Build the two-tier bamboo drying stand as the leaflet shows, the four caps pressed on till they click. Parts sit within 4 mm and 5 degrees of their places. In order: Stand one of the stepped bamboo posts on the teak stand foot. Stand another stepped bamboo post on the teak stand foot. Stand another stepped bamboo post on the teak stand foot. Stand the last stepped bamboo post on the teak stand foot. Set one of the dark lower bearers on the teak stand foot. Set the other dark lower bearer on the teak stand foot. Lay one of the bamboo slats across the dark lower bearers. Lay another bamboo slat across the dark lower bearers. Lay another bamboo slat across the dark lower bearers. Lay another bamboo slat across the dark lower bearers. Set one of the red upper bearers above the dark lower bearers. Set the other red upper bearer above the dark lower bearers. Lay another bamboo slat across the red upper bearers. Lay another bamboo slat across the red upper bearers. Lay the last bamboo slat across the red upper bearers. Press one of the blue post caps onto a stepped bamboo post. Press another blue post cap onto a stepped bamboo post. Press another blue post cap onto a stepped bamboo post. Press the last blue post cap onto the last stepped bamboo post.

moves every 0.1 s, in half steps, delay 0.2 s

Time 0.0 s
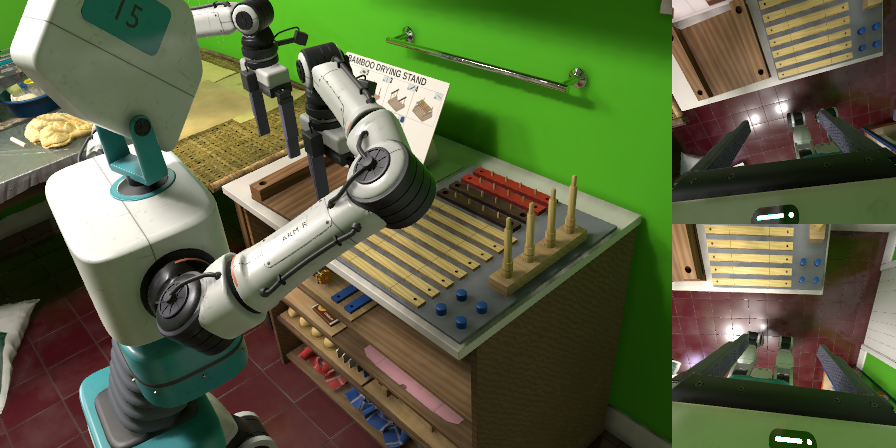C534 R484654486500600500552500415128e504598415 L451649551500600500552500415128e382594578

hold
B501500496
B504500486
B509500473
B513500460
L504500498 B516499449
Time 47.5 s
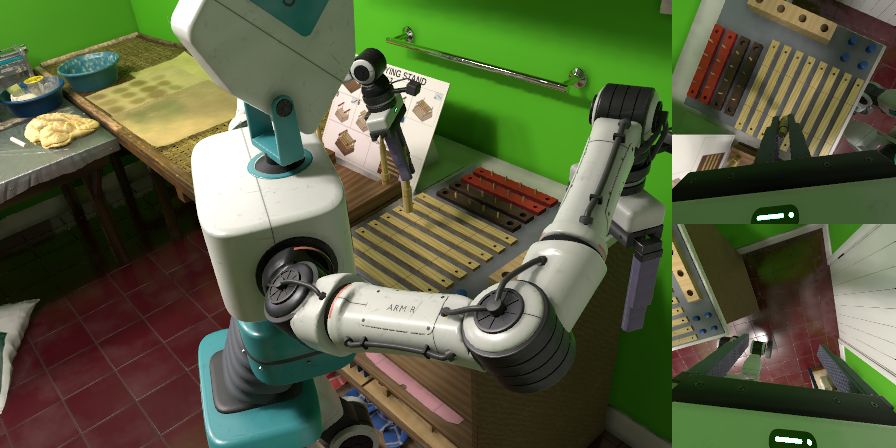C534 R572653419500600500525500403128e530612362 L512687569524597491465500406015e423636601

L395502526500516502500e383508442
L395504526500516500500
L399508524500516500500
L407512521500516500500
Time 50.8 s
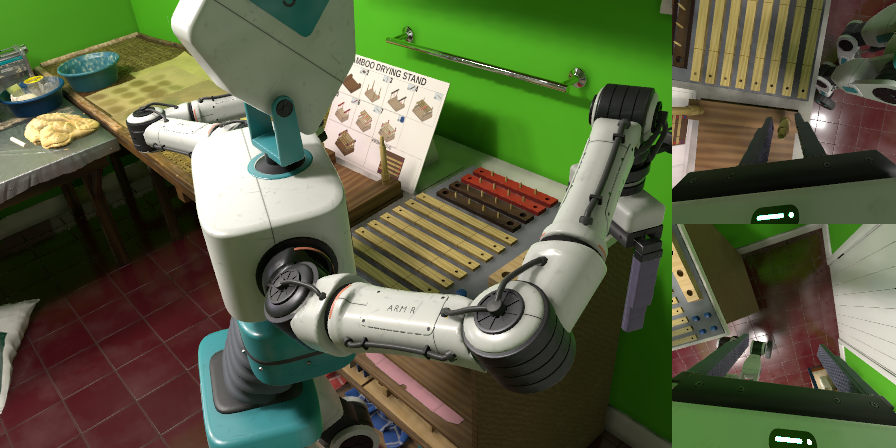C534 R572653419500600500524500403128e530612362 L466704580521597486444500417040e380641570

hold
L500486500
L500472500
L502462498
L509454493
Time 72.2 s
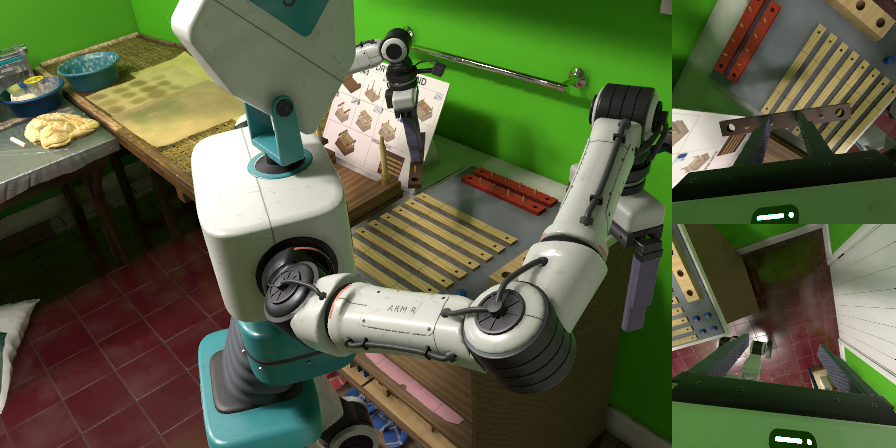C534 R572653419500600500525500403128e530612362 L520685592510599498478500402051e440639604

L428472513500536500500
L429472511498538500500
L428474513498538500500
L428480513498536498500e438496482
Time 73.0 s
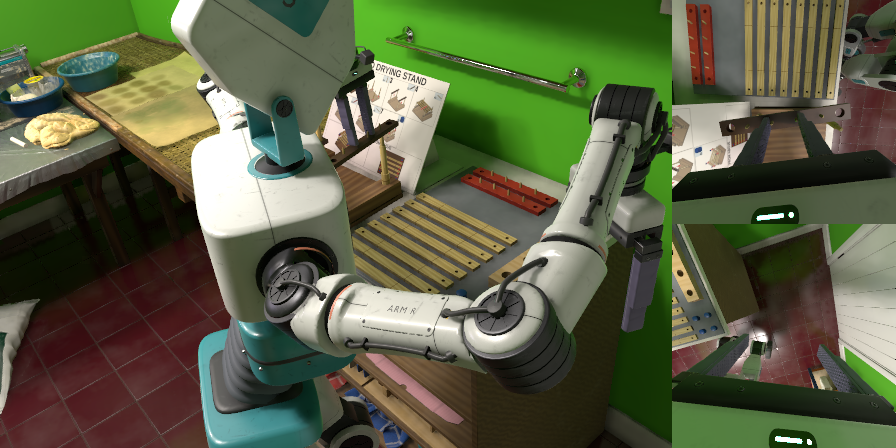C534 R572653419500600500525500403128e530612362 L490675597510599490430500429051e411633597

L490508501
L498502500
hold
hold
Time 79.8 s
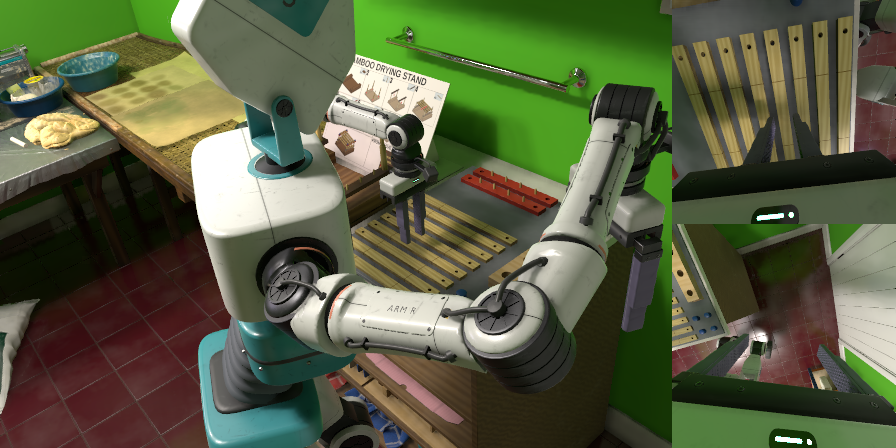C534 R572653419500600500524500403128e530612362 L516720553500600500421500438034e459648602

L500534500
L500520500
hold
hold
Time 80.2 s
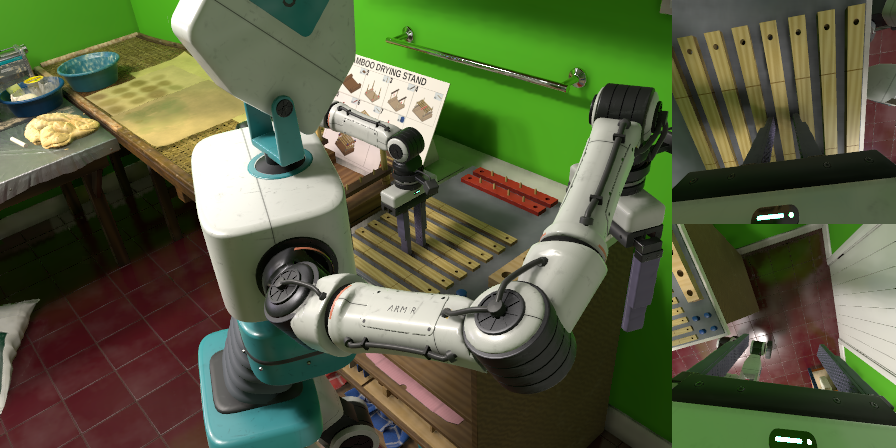C534 R572653419500600500525500403128e530612362 L516727553500600500421500439034e459651601

hold
L500500500500500500469
hold
hold
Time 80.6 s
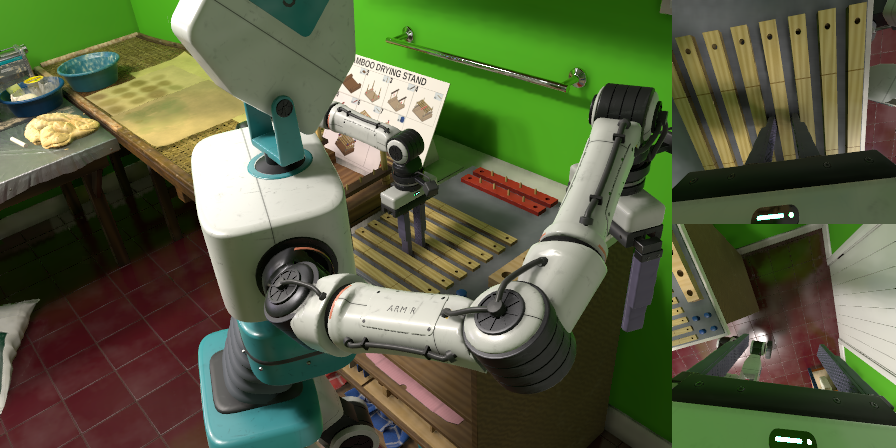C534 R572653419500600500525500403128e530612362 L516728553500600500421500439023e459651601

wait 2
L500488500
L500470502
L498448504
L495428510
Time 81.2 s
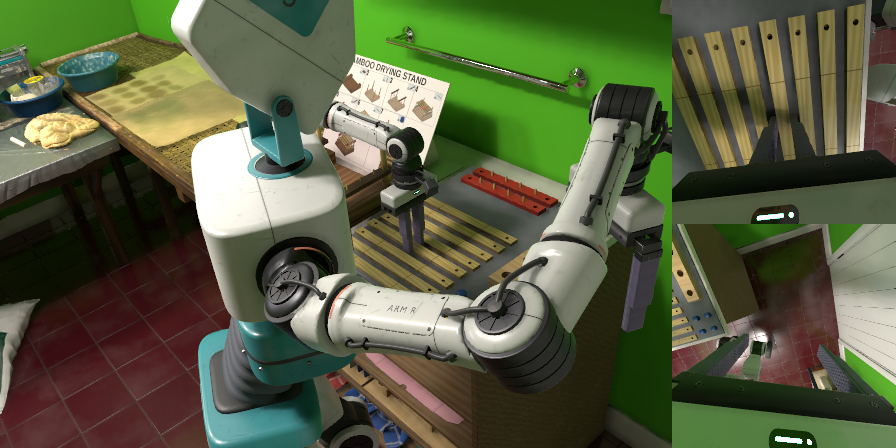C534 R572653419500600500525500403128e530612362 L516725553500600500421500439023e459650602

L485418529502498502500
L475418552
L465428569
L460442580500498502500
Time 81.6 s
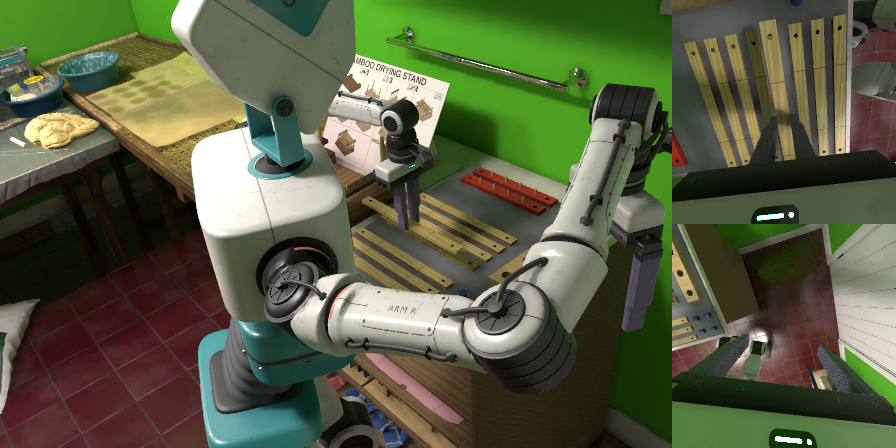C534 R572654419500600500525500403128e530612362 L513707560500600501421501438023e452644603

L455460588
L452474594502498500500
L452486596502498500500
L452492598
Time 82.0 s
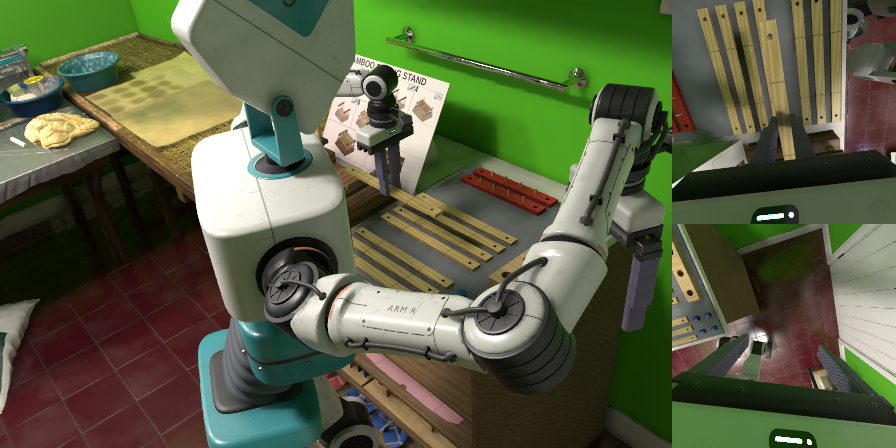C534 R572653419500600500525500403128e530612362 L504698579500600500422500437023e433638603

L452496600500498500500
L450498598e443494484
L450500598502498500500e455496484
L452500600502498500500
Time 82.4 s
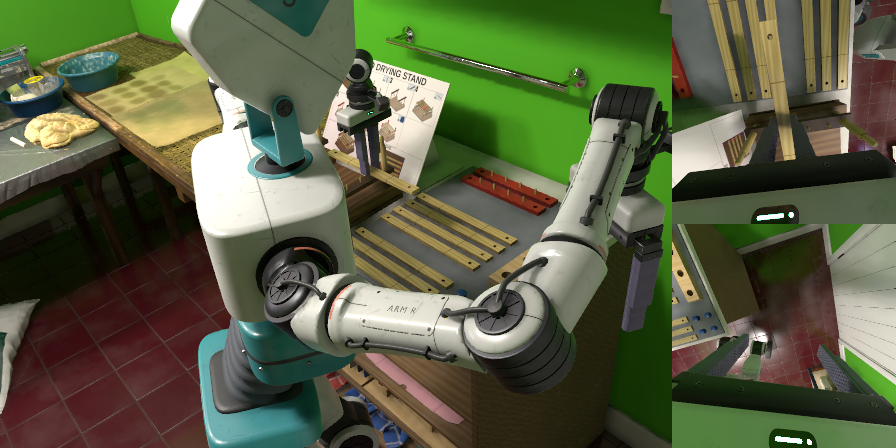C534 R572653419500600500525500403128e530612362 L493697600500600499423500436023e418635600

L452502598
L452506596502498500500
L455510590
L460514578
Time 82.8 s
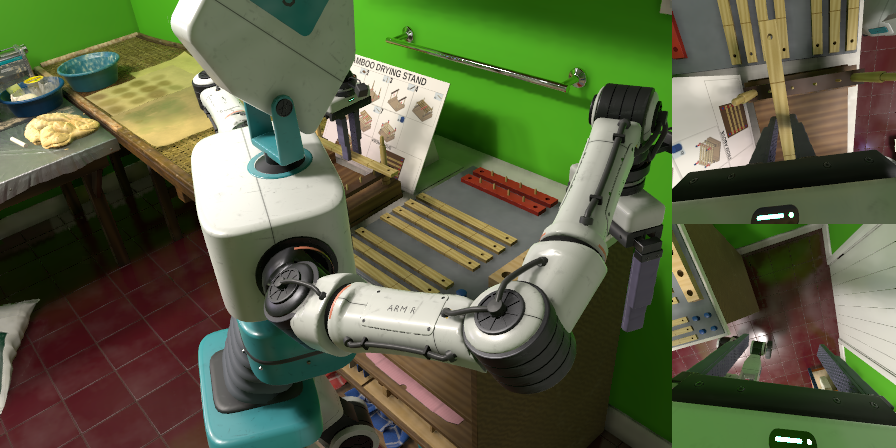C534 R572653419500600500525500403128e530612362 L482697622500600499424500435023e412633597

L472514556
L485512533
L494506516
hold
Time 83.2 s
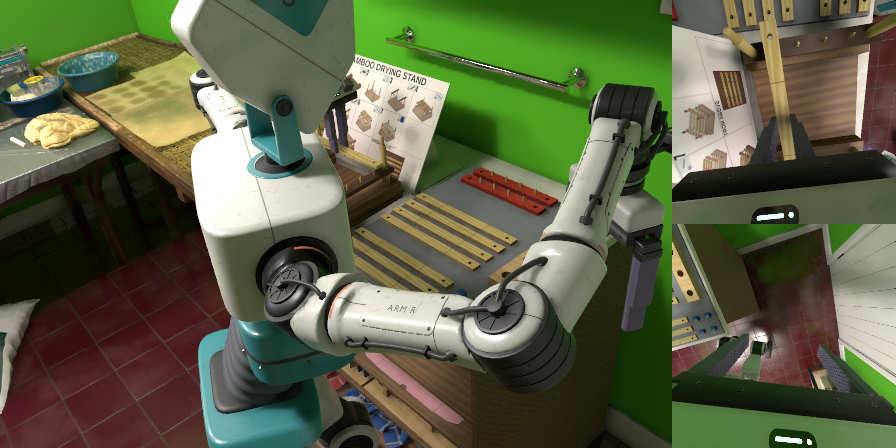C534 R572653419500600500525500403128e530612362 L476700635500600500424500435023e411633597

hold
hold
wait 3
L500508500
L500516500498500500500
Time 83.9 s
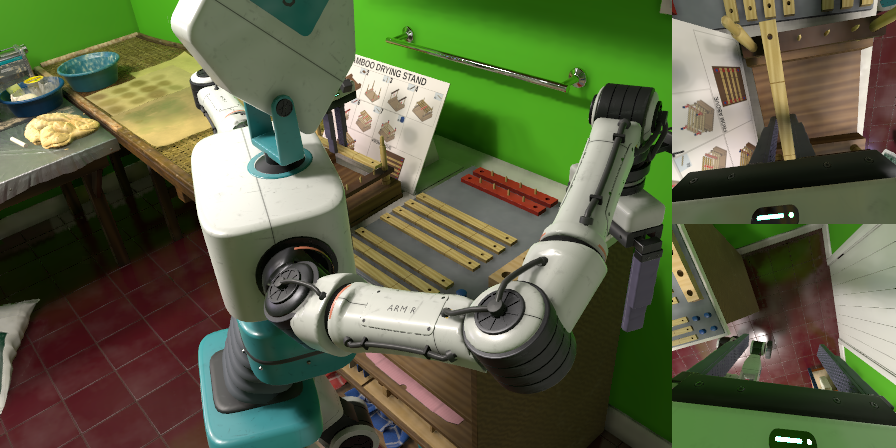C534 R572653419500600500524500403128e530612362 L476700636500600500424500435023e411633597

L500522500
L500526500
L500524498
L500518498
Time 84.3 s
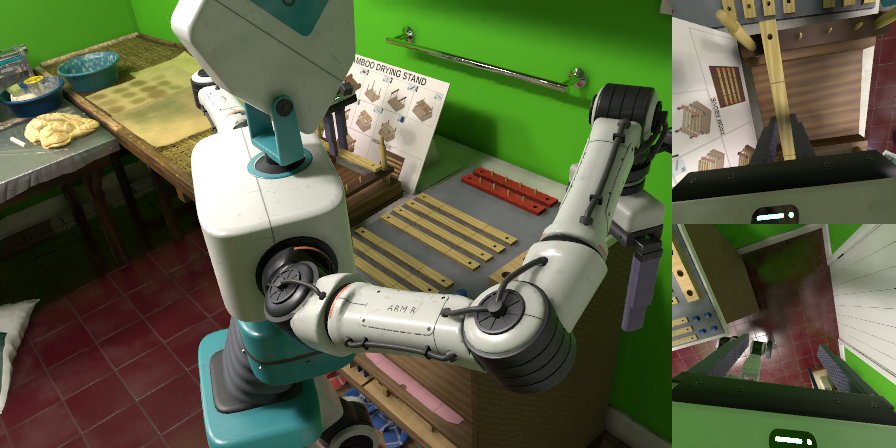C534 R572653419500600500525500403128e530612362 L476704636500600499424500435023e412633597

L500510500
hold
hold
L500502500500500500510
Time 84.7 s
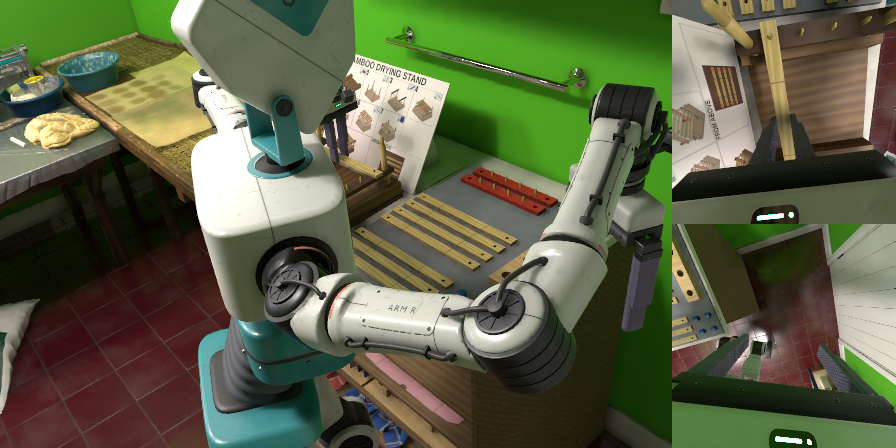C534 R572653419500600500525500403128e530612362 L476707635500600500424500435023e412633597

L500502500500500500508
hold
hold
hold
hold
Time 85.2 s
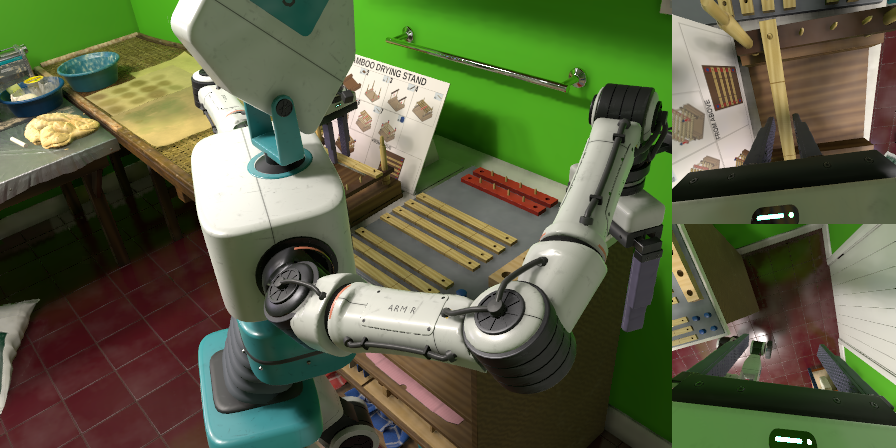C534 R572653419500600500525500403128e530612362 L476708635500600500424500435033e412633597

hold
hold
L500488500
L500474500
L503462494e498508500
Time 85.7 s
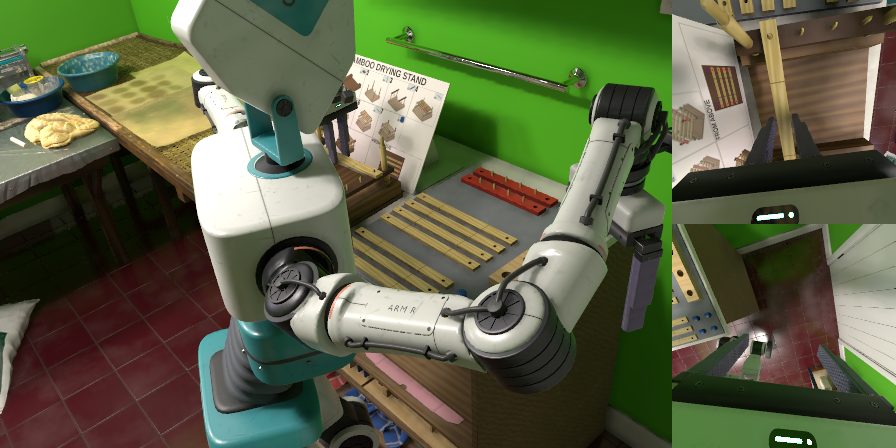C534 R572653419500600500524500403128e530612362 L476707635500600500424500435031e412633597

L508456483
L522464460
L535478435
L544490418500502502500
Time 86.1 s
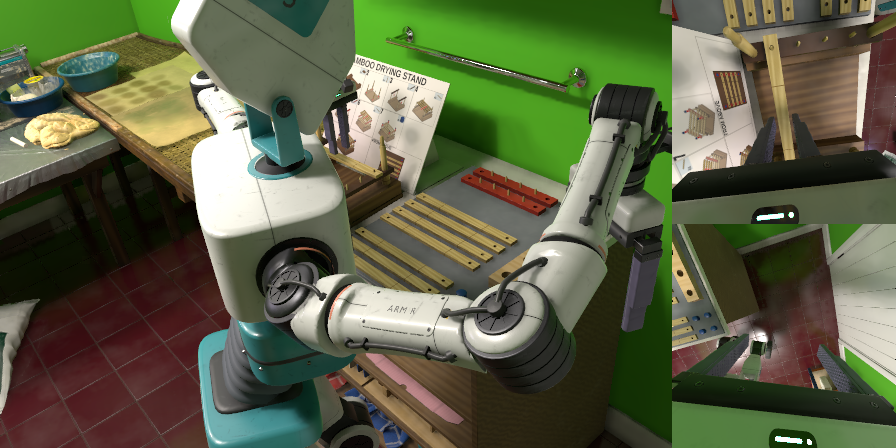C534 R572653419500600500525500403128e530612363 L478698631500600500424500435031e411634597

L547502410500502502503
L551510409
L553514409
L555520411498502500500
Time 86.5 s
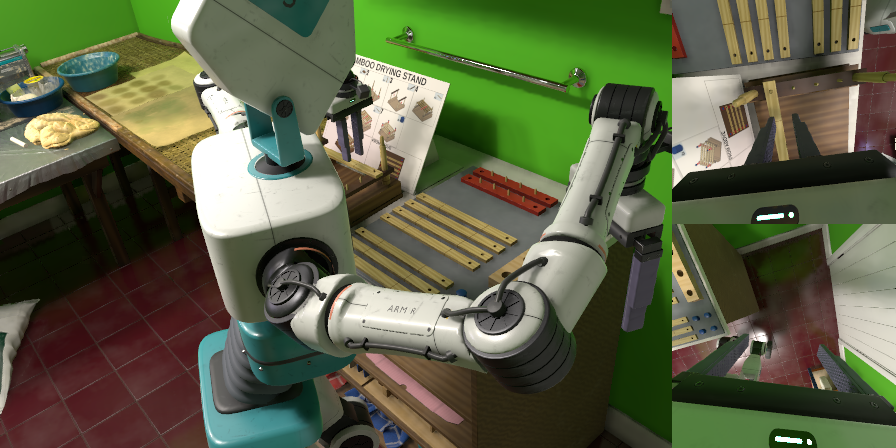C534 R572653419500600500525500403128e530612363 L488698612499600501423500436031e415634598

L557526413
L557532415
L558534417498502498500
L558538419
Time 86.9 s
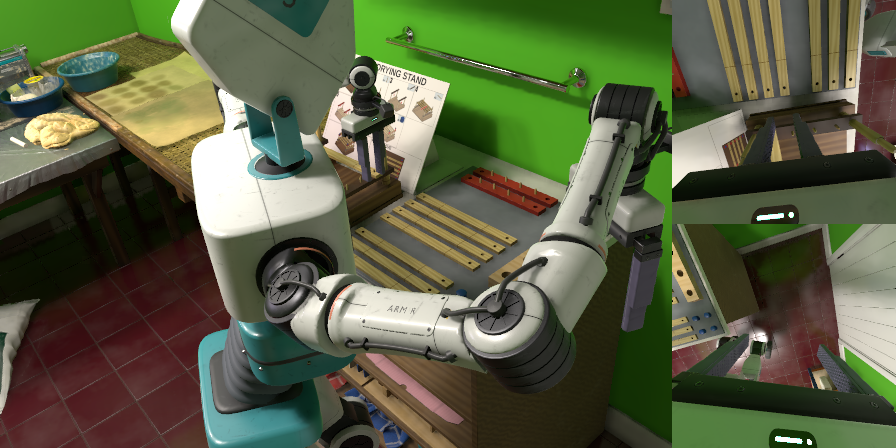C534 R572653419500600500525500403128e530612363 L501703593499600501423500436034e427637602

L558538419
L558538419498502500500e584524504
L556538421e585522498
L553534429e581524492
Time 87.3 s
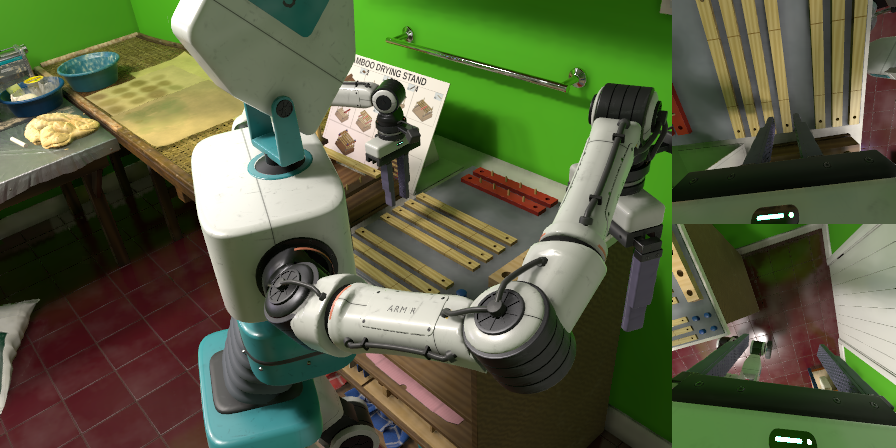C534 R572653419500600500525500403128e530612363 L513712575499600500422499437034e445643604

L547532436e571522489
L533522455500502498500
L521512474
L509506487
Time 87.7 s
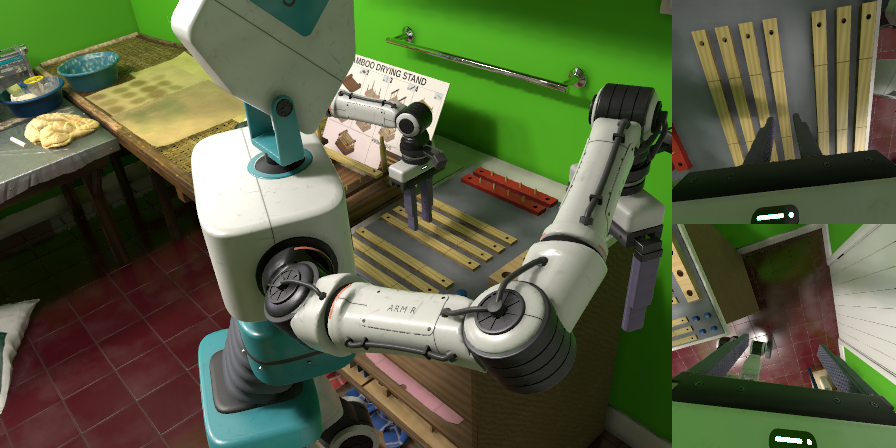C534 R572654419500600500524500403128e530612362 L523719561499600500422500438034e460647602

hold
hold
hold
hold
hold
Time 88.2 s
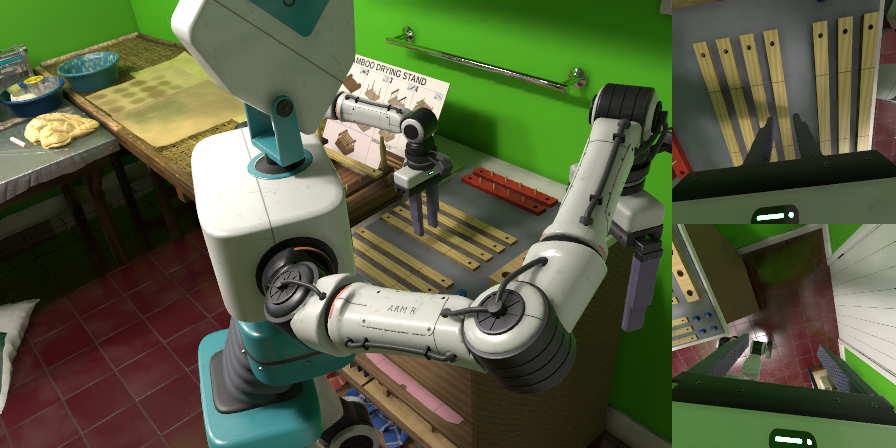C534 R572653419500600500525500403128e530612362 L524719559500600500421500438034e462648601

hold
L498516500
L498532500
L500538500
L500534500
L500520500
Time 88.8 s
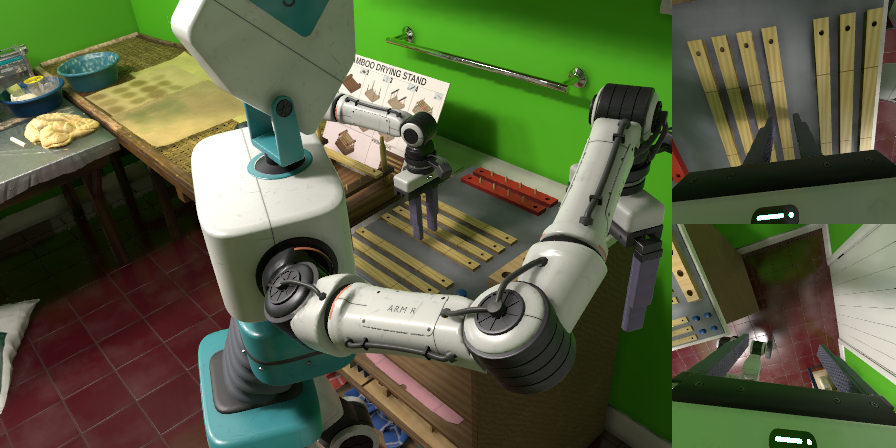C534 R572653419500600500525500403128e530612362 L524724559500600500421500438034e462650601

L500506500
hold
L500500500500500500466
hold
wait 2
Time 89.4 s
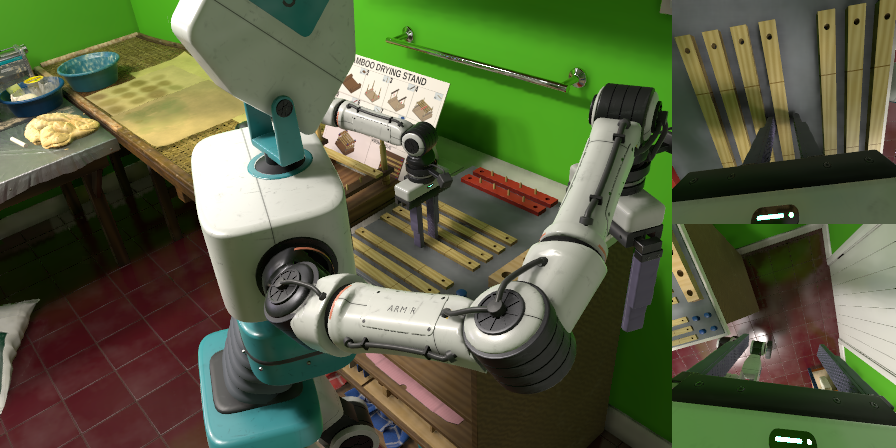C534 R572653419500600500525500403128e530612362 L524727559500600500421500438034e462651601

hold
hold
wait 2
L500488500
L500472502
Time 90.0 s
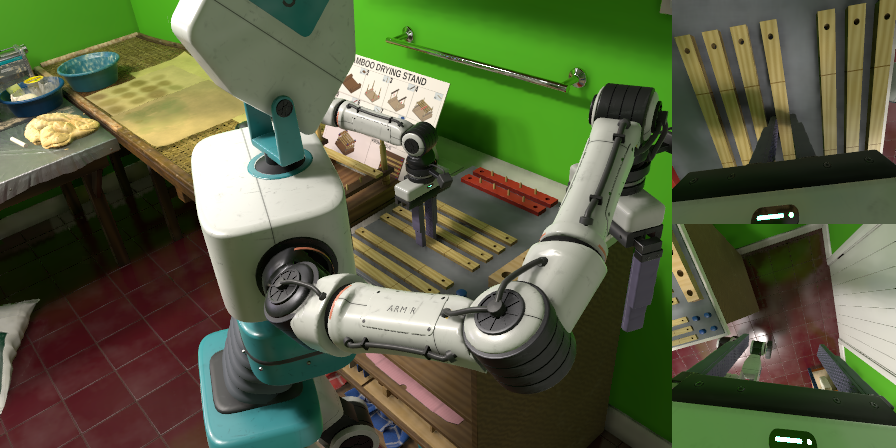C534 R572653419500600500525500403128e530612362 L524727559500600500421500438023e462651601

L498448504
L493428507
L480416522
L464416539502498502500
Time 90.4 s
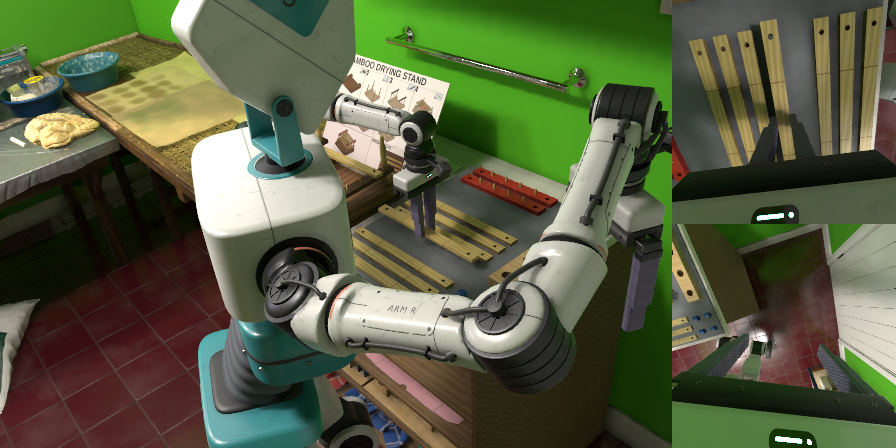C534 R572653419500600500525500403128e530612362 L524717560500600500421500438023e461647602

L452424554
L445436565
L439456572500498502500
L434474578
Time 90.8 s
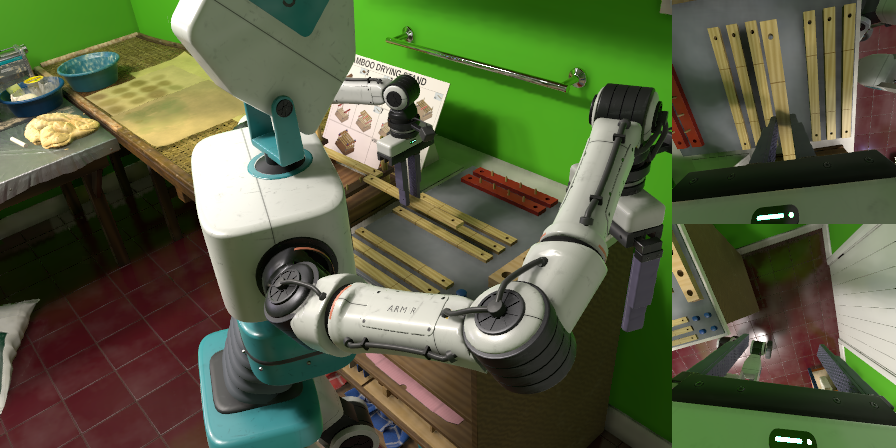C534 R572653419500600500525500403128e530612362 L514700572500600501422501438023e447641604

L432488582
L431494584
L431496584500498500500
L431500584e422488476
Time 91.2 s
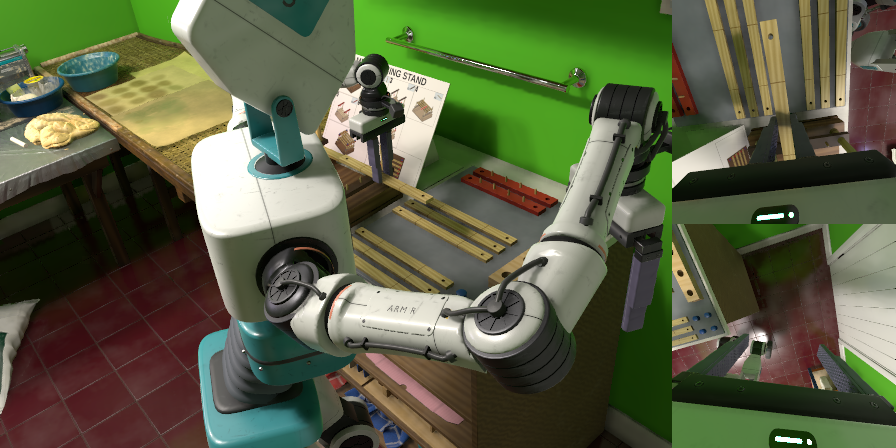C534 R572653419500600500525500403128e530612362 L499696589500600500422500437023e426636602

L429502583502498500500e432494473
L431502584502498500500e442494474
L431504584e450492475
L432508582500498500500e456492476
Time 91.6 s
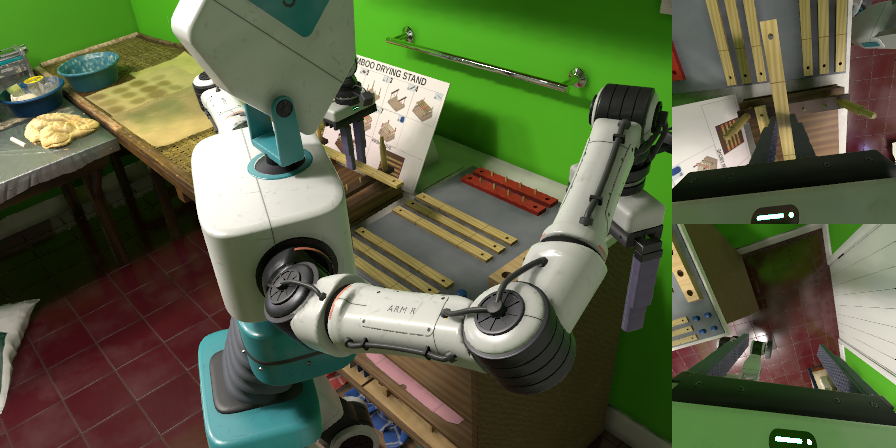C534 R572653419500600500525500403128e530612362 L484696608500600500423500436023e410634596

L436512574e468496481
L445514565
L463512547
L477510528
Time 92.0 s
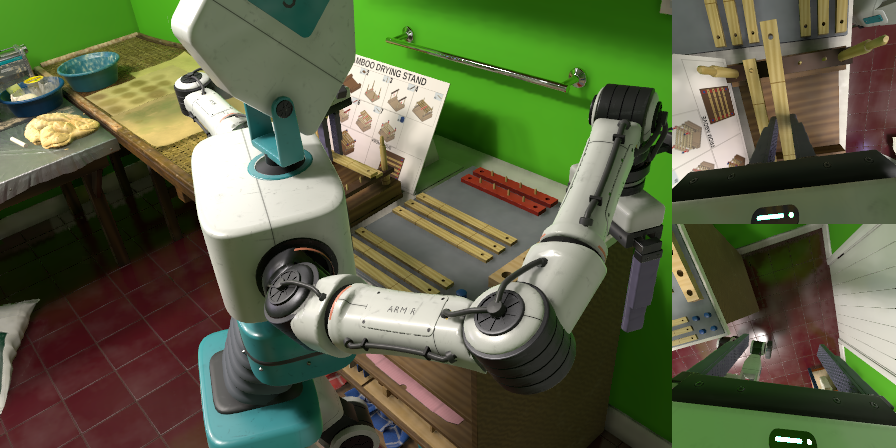C534 R572653419500600500525500403128e530613362 L470699624500600499424500435023e402633592

L489506513
hold
hold
hold
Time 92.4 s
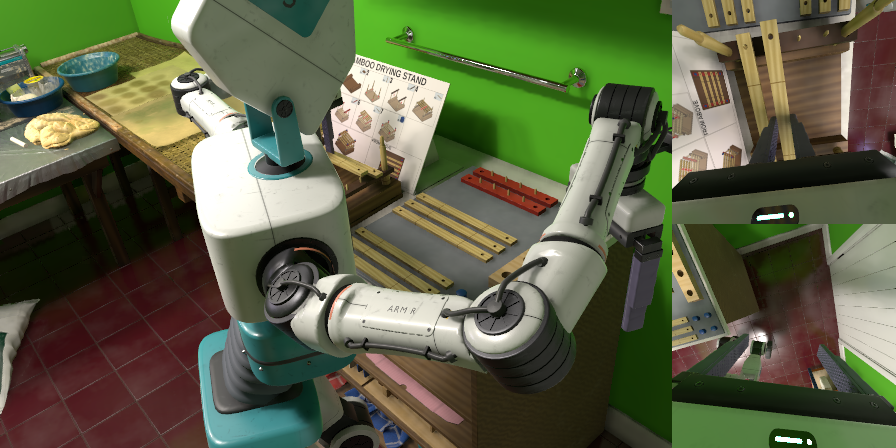C534 R572653419500600500525500403128e530613363 L467700628500600500424500435023e401632591

hold
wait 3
L502508500500498500500
L502516498
L500522498
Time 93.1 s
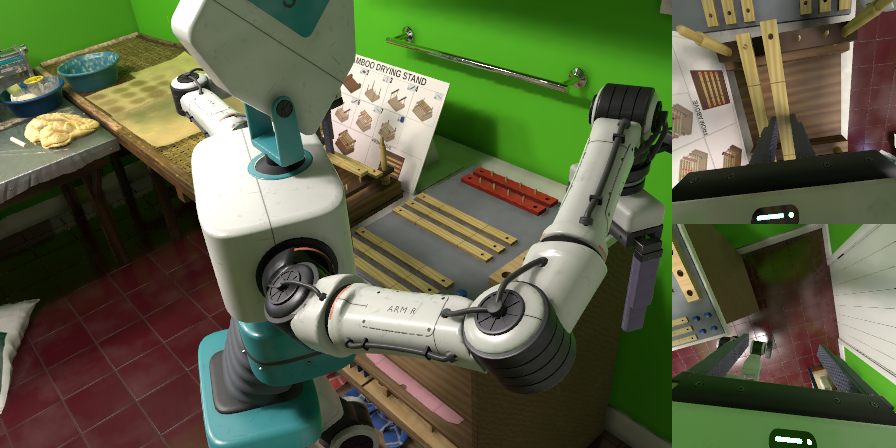C534 R572653419500600500525500403128e530613363 L467701628500600500424500435023e401632591

L500526500
L500524500
L500520500
L500510500
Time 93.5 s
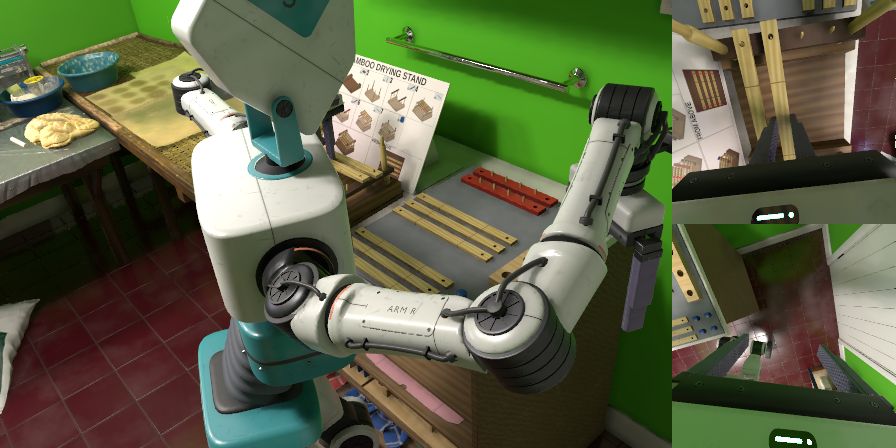C534 R572653419500600500525500403128e530613363 L467706628500600500424500435023e402632591

hold
hold
L500502500500500500510
L500502500500500500508
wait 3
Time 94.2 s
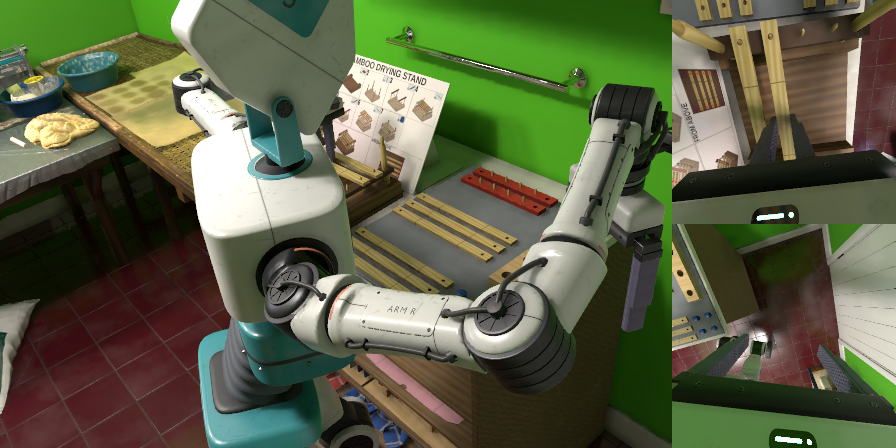C534 R572653419500600500525500403128e530613363 L467707628500600500424500435025e402632591

hold
hold
hold
L500488500
L500474500
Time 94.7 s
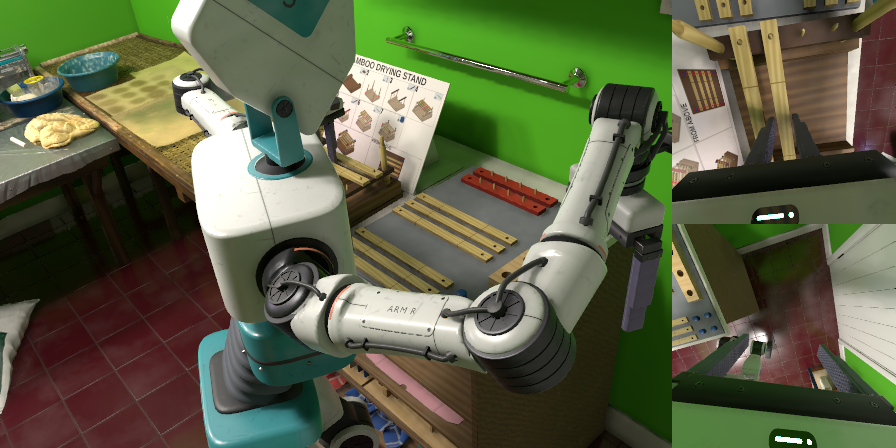C534 R572653419500600500524500403128e530613363 L467707628500600500424500435031e402632591

L503462492
L508458481
L520464460
L531478435e502508502
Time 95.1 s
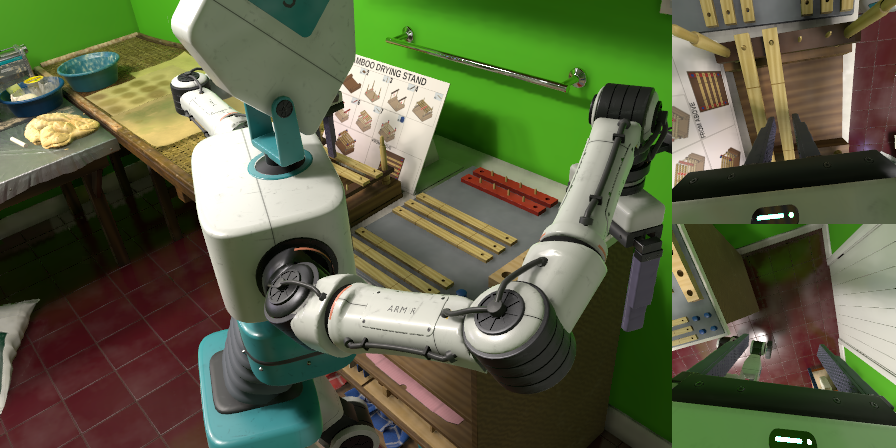C534 R572653419500600500525500403128e530613363 L468700626500600500424500435031e401632591

L538494417500502500500
L541504408500502500503
L544512404498502502500
L546516404
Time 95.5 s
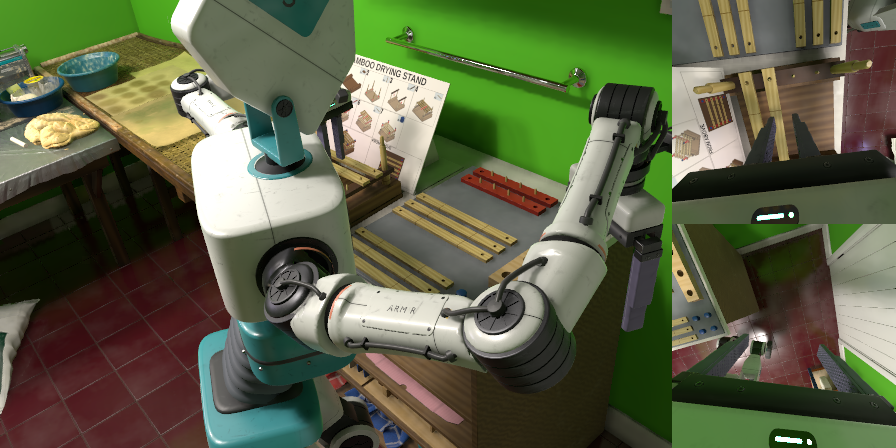C534 R572653419500600500525500403128e530612363 L476698609500600501424501435031e402633592

L548522406498502500500
L548526406
L549530408
L549534412498502500500
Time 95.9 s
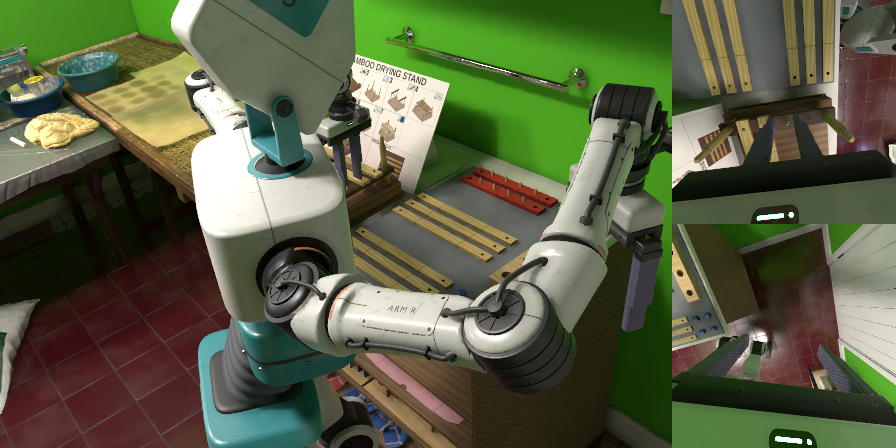C534 R572653419500600500525500403128e530612363 L486702588499600501423500436034e412634597

L549536412
L549536412
L549536412498502498500
L549536414e604528508
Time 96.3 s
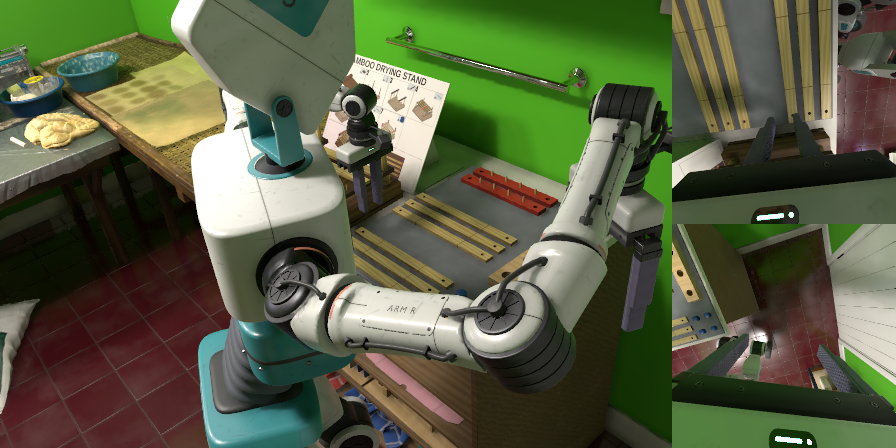C534 R572653419500600500525500403128e530612363 L497710568499600500422500437034e431638603

L544534420
L539528432500502500500
L527522450
L517514472
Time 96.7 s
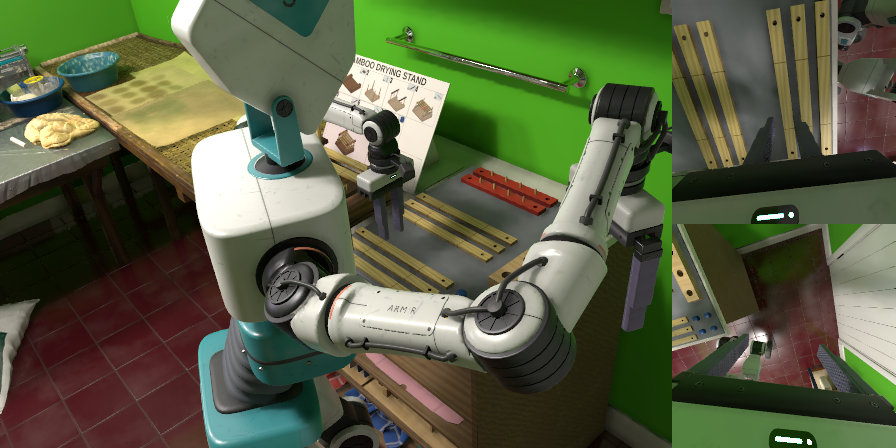C534 R572653419500600500525500403128e530612363 L506717551499600500422500438034e453645603

L507506487
hold
hold
hold
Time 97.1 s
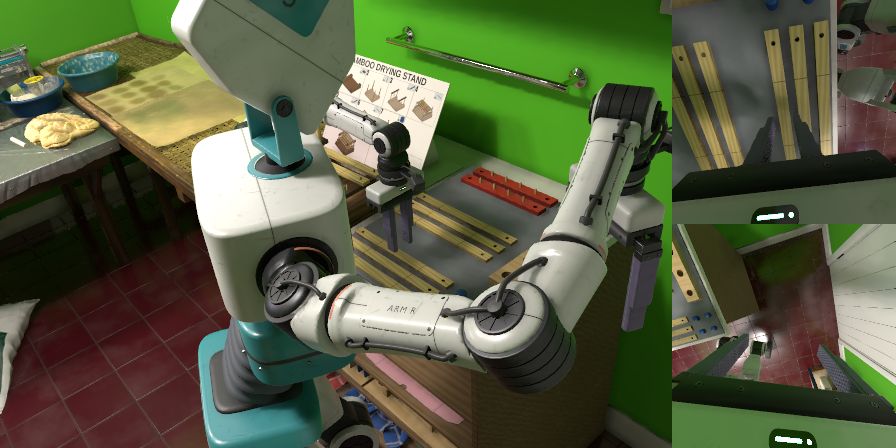C534 R572653419500600500525500403128e530612362 L509719547500600500421500438034e459647602

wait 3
L498516500
L498532500500500498500
L500540500
L500536502
